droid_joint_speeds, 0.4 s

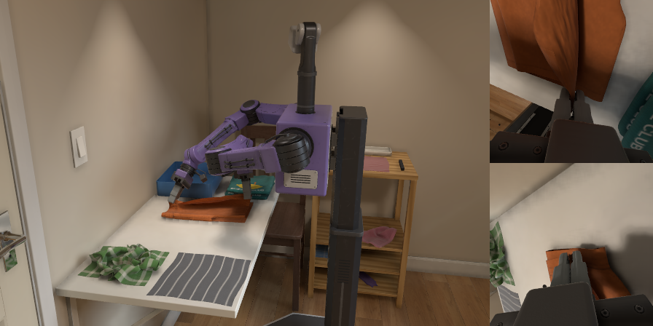R joints 91 37 63 92 -73 -27 59, 579 -56 822, 31 57 -76, 0 -80 -60, 6. L joints 74 -19 83 76 42 127 -127, 283 -142 831, -17 31 -93, 0 -95 -32, 8. Torso joints 726. Base. Camera -61 1535 1526, 20 -93 -31, -98 -21 0

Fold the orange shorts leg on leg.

[-0.10, 0.03, 0.09, -0.03, 0.04, -0.02, -0.10, 0.92, -0.05, -0.04, -0.04, -0.08, -0.01, -0.05, 0.00, 0.93, -0.002, 0.000, 0.000, 0.000]
